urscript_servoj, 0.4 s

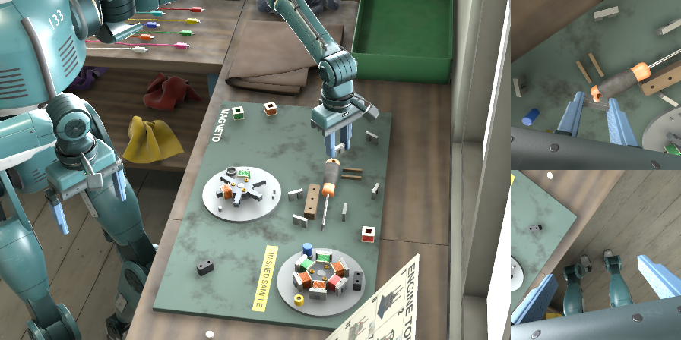R joints 101 31 -93 108 -80 90 -103, 408 -84 256, 0 0 -100, 0 -100 0, 110. L joints 86 71 -106 82 91 -70 6, 450 489 85, 1 1 -100, -7 -100 -1, 31. Torso joints 393. Base. Camera 1441 -524 1301, -58 46 -67, 65 76 -5
servoj([1.7670, 0.5416, -1.6170, 1.8867, -1.3937, 1.5713, -1.8000]) # right
rq_move(0) # right
servoj([1.5018, 1.2451, -1.8532, 1.4237, 1.5878, -1.2173, 0.1119]) # left
rq_move(182) # left
set_torso([0.393])
set_base([0.000, 0.000, 0.0000])

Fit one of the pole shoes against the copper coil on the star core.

servoj([1.5080, 1.2975, -1.8201, 1.8161, 1.4726, -1.2706, 0.9188]) # left
rq_move(255) # left
